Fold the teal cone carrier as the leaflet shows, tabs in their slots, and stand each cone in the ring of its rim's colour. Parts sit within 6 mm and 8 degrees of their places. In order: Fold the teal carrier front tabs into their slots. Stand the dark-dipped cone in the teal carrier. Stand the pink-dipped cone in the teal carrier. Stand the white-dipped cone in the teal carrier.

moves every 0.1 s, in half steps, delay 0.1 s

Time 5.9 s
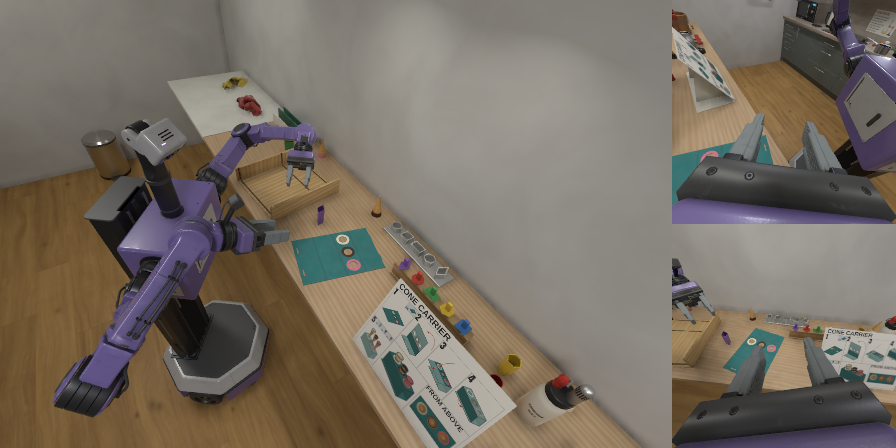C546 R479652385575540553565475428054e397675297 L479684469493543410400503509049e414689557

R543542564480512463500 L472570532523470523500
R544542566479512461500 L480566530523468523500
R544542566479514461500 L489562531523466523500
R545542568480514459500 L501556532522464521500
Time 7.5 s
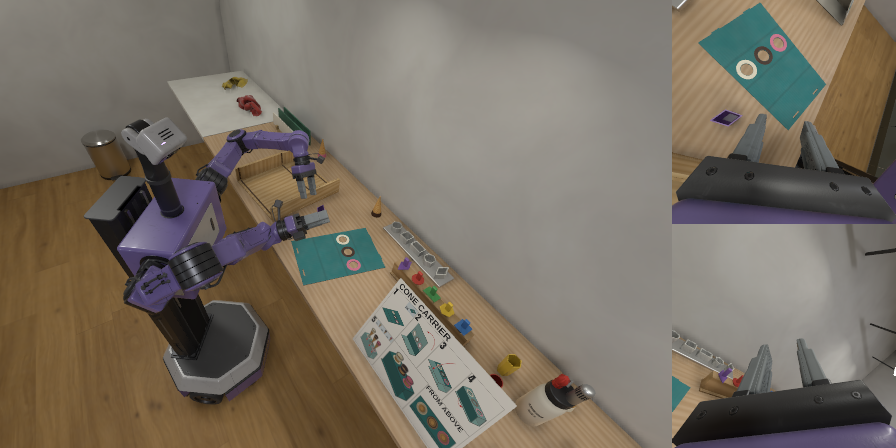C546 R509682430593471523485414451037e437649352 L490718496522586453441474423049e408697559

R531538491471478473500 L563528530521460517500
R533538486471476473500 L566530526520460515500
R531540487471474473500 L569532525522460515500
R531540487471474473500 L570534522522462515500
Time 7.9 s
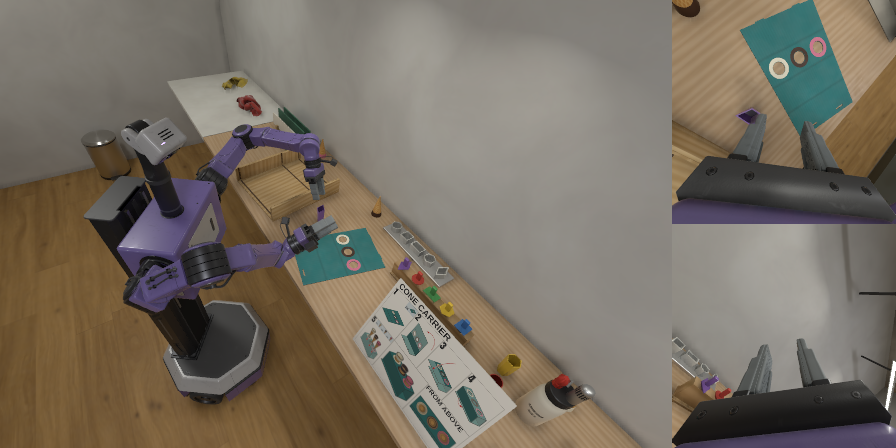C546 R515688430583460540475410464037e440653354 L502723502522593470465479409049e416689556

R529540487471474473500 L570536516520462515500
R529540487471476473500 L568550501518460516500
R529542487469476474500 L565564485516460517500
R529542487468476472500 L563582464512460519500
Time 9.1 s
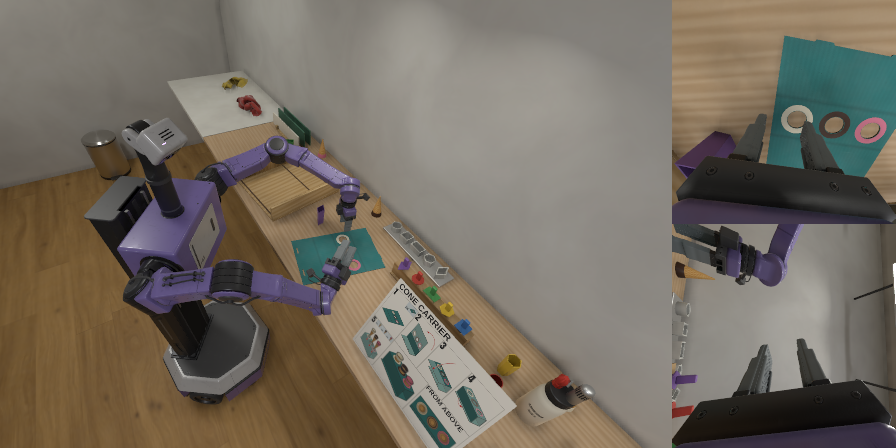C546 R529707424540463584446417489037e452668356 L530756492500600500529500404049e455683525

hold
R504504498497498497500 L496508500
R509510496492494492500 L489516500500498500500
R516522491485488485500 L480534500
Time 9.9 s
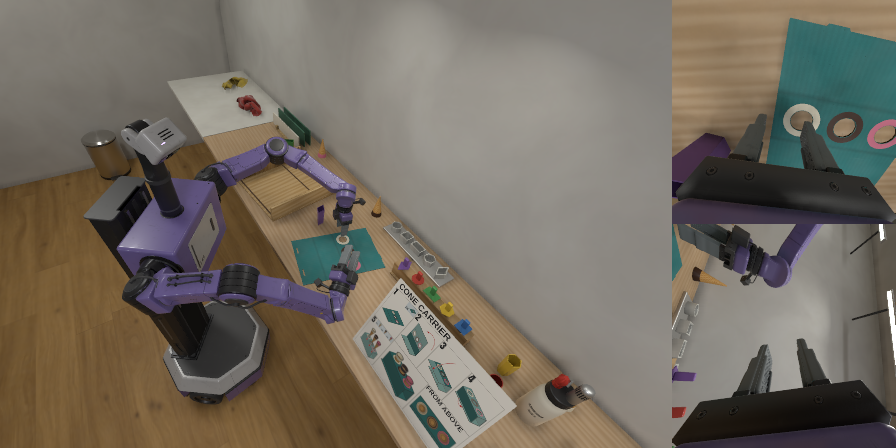C546 R533713422526470592437423493037e455676357 L527764492500600500530500405049e454686527

R522544495479484481500 L498536501
R514532503486490488500 L500522500
R507520506493494494500 L500512500
L500506500500498500500
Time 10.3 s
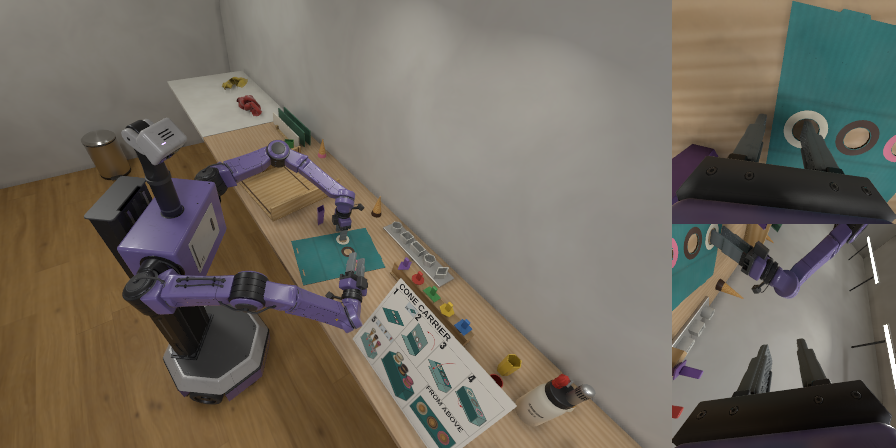C546 R537720421512480597429430495037e458688361 L527771492500600500530500404048e455689527

hold
hold
hold
L500506500500500500460
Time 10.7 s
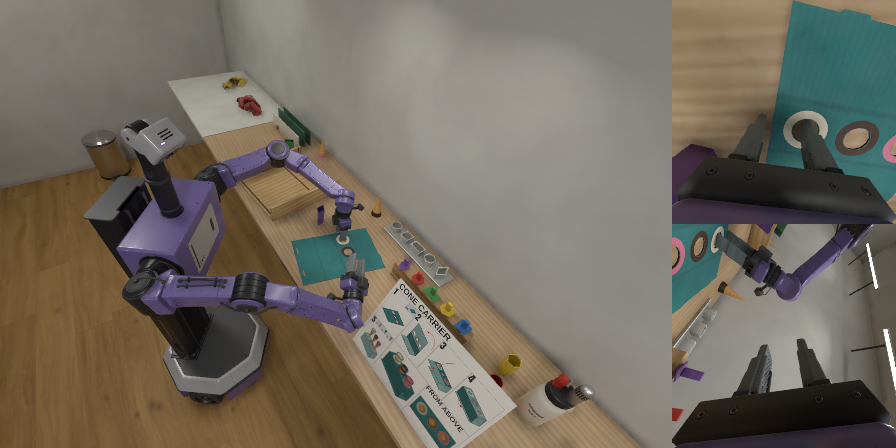C546 R537721421511481598428431495037e459689361 L527771491500600500530500405048e455689527

L500506500500500500460
L500506500500500500467
R502502499 L500506500
hold
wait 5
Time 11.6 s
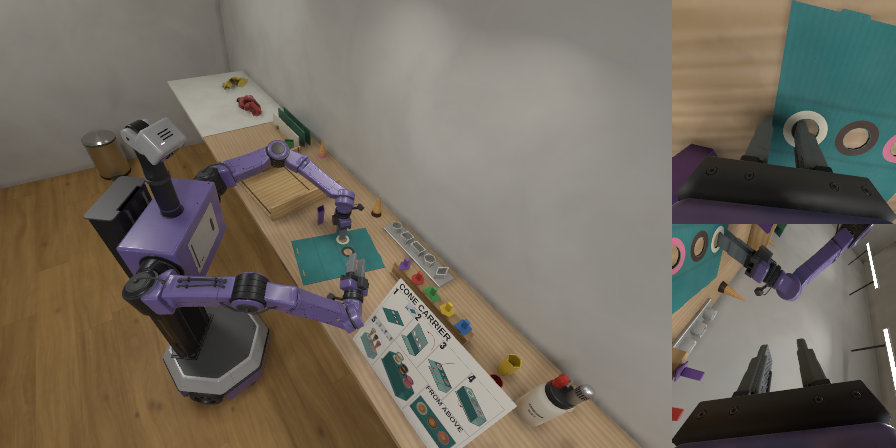C546 R537722421511481598428431495037e459690361 L527771492500600500530500405032e455689527

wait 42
L500504500
L500500500501500497500
L500488500503500492500
L499468498504500485500
L498448496508502477500
L498432494509504470500e462472538
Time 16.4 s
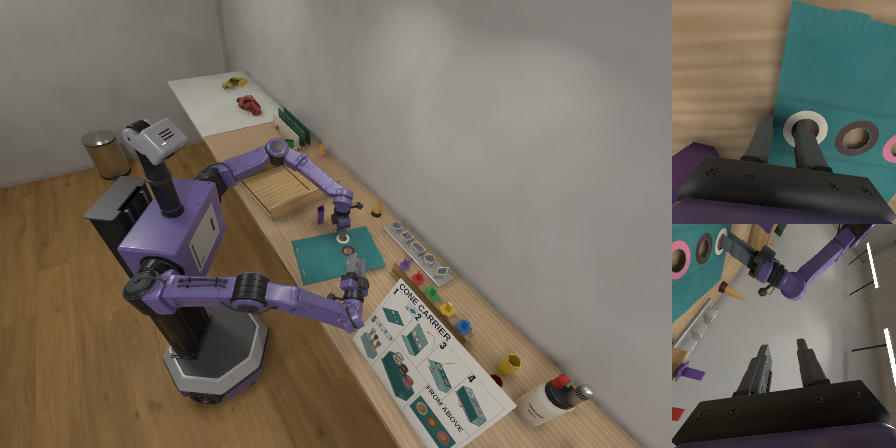C546 R537722421511481598428431495037e459690361 L527768491506600502530500405032e454688528

L494422492510506463500e458470540
L493416490510508458500
L490416487512510458500
L487416484510510458500
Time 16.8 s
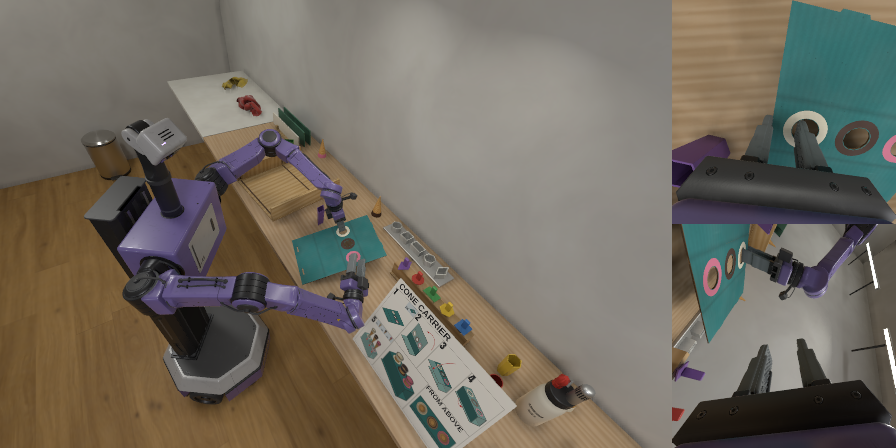C546 R537722421511481598428431495037e459690361 L526754490529595508526500404032e447682535

L483420481510512457500
L481422482510514457500
L478428484508514457500
L478434484507516460500
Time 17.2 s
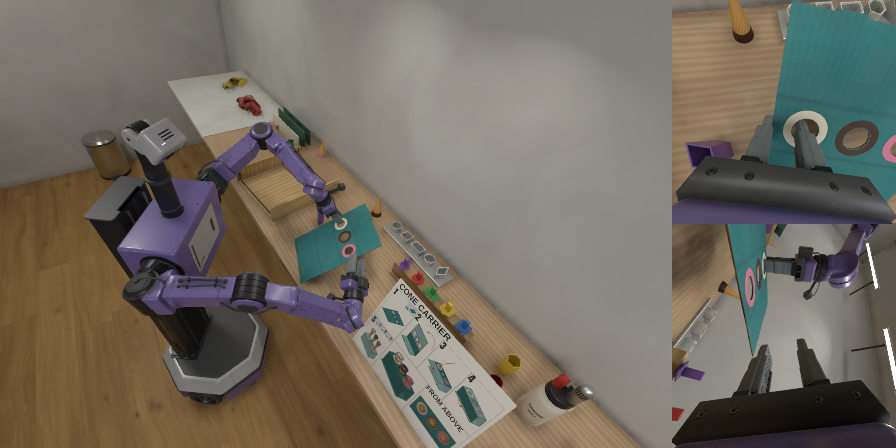C546 R537722421511481598428431495037e459690361 L523739487554583510519500402032e438678541

L481446486505516465500
L488460488504514474500
L496476491502510484500
hold
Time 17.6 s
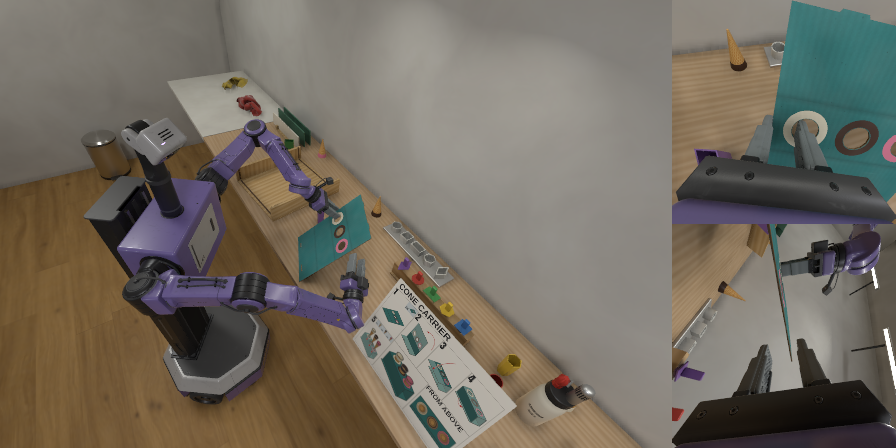C546 R537722421511481598428431495037e459690361 L520730484571570507509500400032e431678546

hold
hold
hold
R496494511
R494488522499498498500
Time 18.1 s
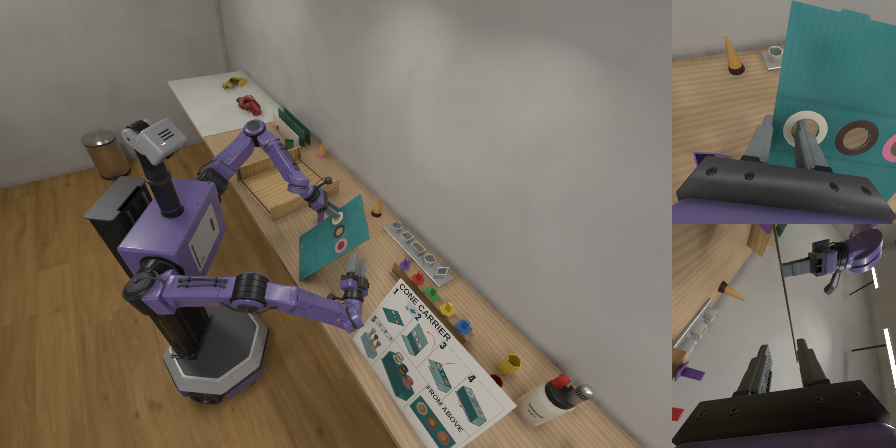C546 R537722421511481598428431495037e459690361 L520729484572569506508500400032e430679547

R491478541
R491474554
R494476561500498500500
R498482560
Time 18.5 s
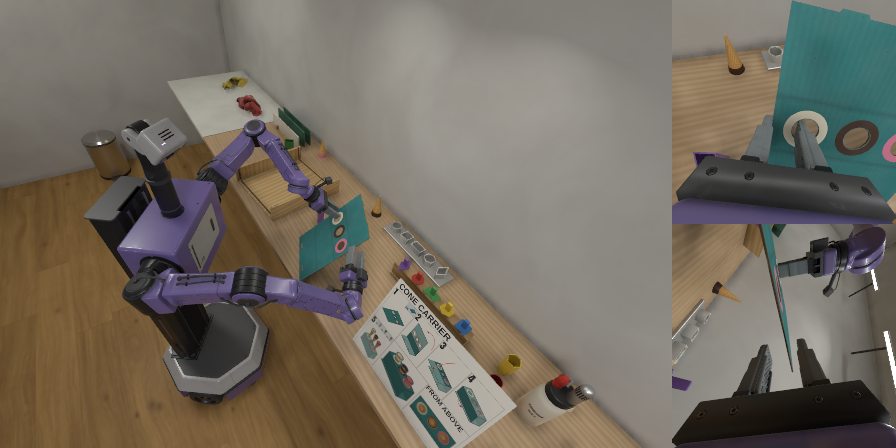C546 R536718429510481598428431495037e458687364 L520729484572569506508500400032e430679547

R502486549
R502492540
R502494525
hold
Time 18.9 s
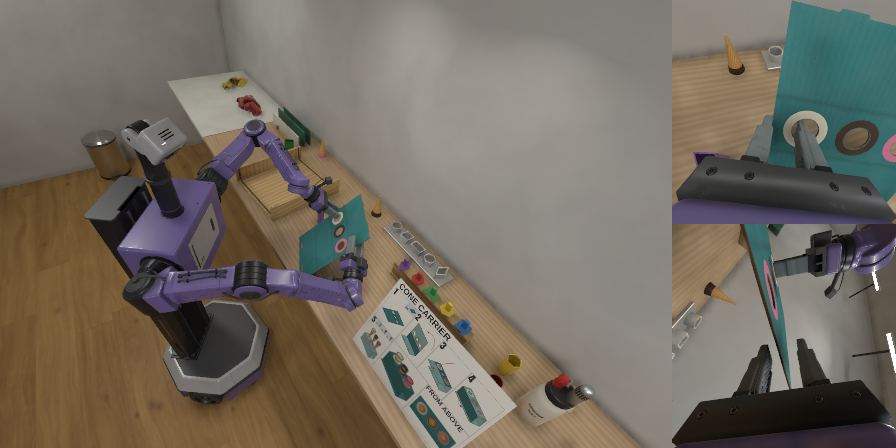C546 R536716438510481598428431494037e458686369 L520729484572569506508500400032e430679547

R502498504
hold
R500500500
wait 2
R499500498500500500463
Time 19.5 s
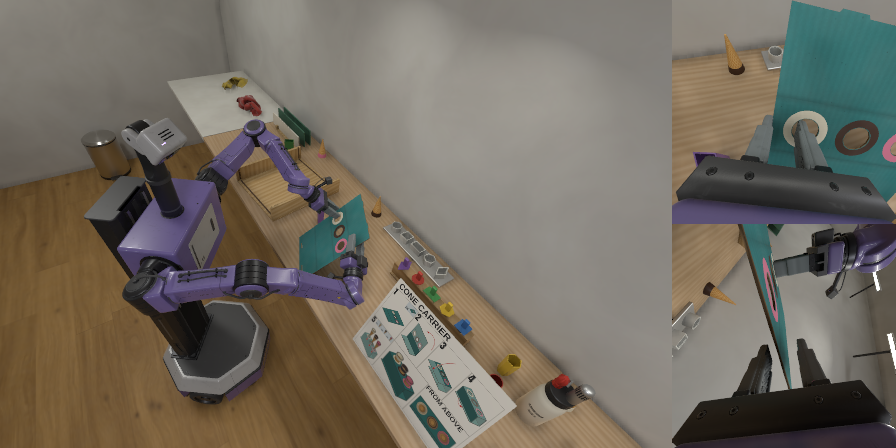C546 R536716439510481598428431494037e458687370 L520729484572569506508500400032e430679547

hold
hold
hold
hold
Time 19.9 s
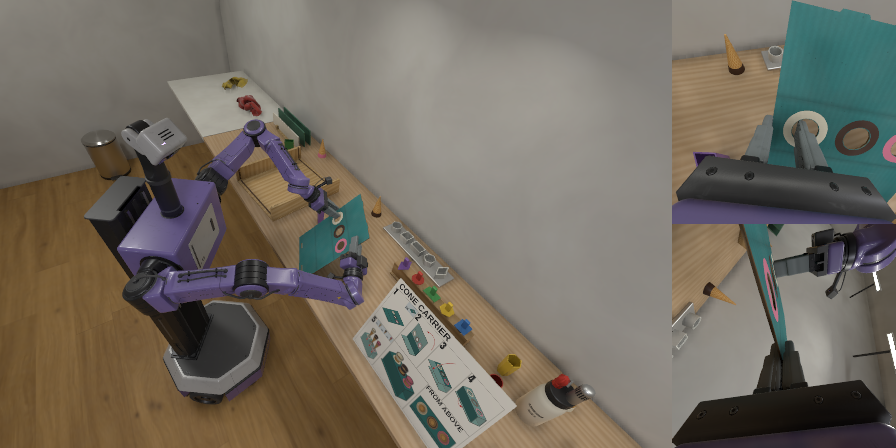C546 R536716439510481598428431494006e458687370 L520729484572569506508500400032e430679547

hold
L500498500500500500512
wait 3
L496498500
L491492499
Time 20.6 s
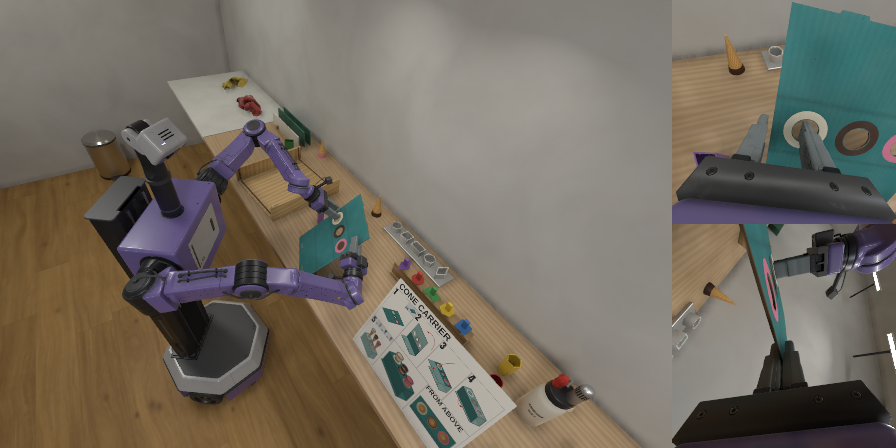C546 R536716439510482598428431494006e458687370 L520729484572569506508500400044e430679547

L480488500500504500500
R498498501 L469486498500508500500
L460496498500518500500
L455514497499528498500
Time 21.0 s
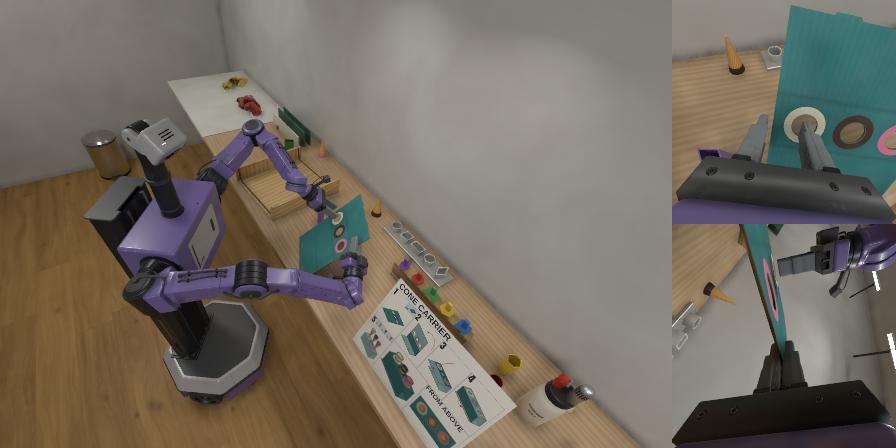C546 R536716438510481598428431494006e458687370 L517728484572569504506500400044e428679549

L453532496499538498500
L450542495499544498500
L450544495499546498500
L449546494499546498500
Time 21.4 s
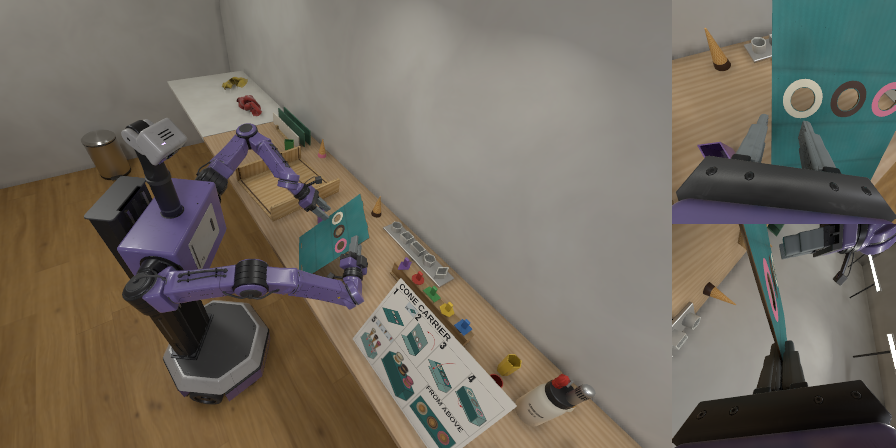C546 R536716439510482598428431494006e458686370 L509732483572568489485500401044e417690556

L449546494499546498500
L447546494499548498500
L448548496500548500500
R500500500 L446546497500548500500
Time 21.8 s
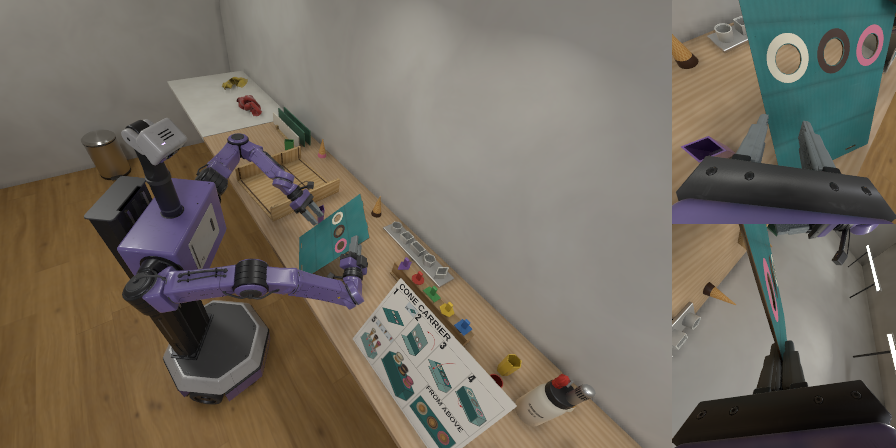C546 R536716439510482598428431494006e458686370 L499740482567567469457500410044e404705560

L448546496499546498500
L446546497499546498500
L454542498499542498500
L462532499500534500500
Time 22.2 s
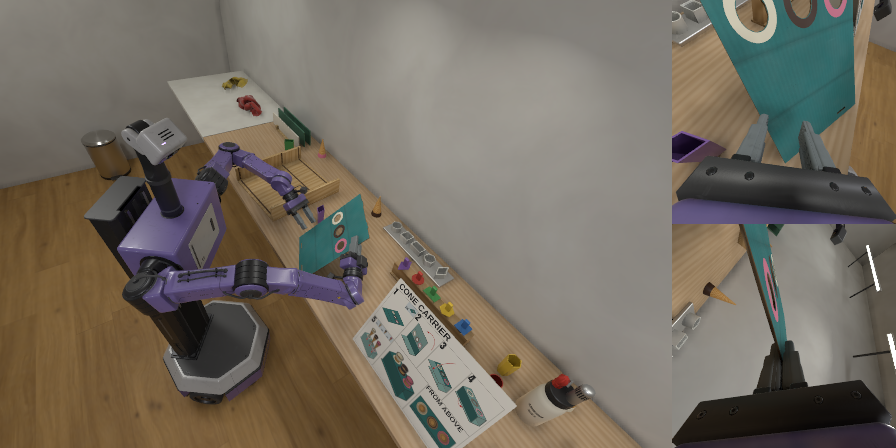C546 R536716439510482598428431494006e458686370 L490749482555567450433500425044e392715559

L476520500500522500500
L487510499
L496504500
hold
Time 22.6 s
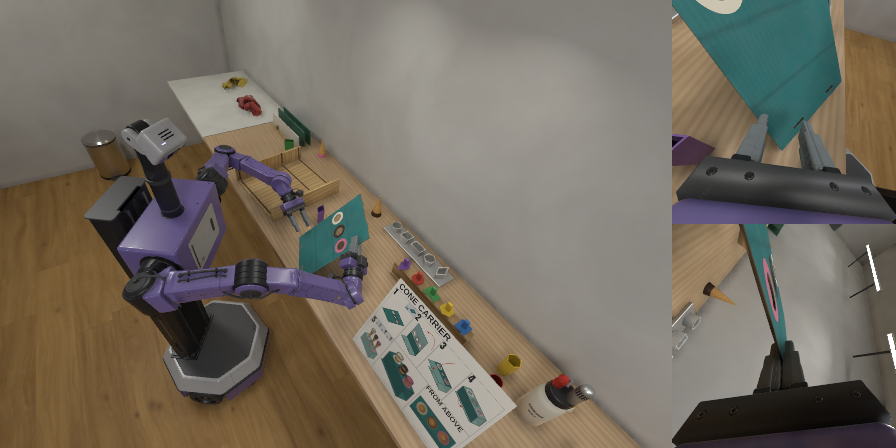C546 R536716439510482598428431494006e458686370 L485753482547566442423500437044e387718558

hold
L504504500500500500460
L509510501500500500460
R500500500500500496500 L518518501500500500464
R500504500502500488500 L525524502
